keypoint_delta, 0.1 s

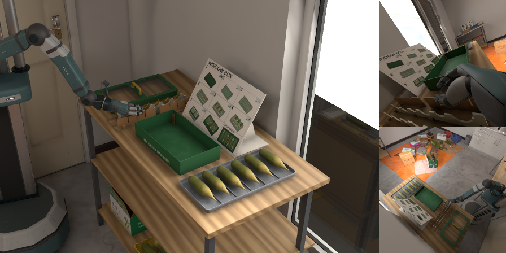R -236 1260 2142, 80 35 49, 52 0 -85, 15, tips 15 32 124, 24 62 126, 6 62 125. Base. Camera 2199, 0 54 84, 100 0 0

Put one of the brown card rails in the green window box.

R500502500502501496498501504i500500500m500499500 B500500500
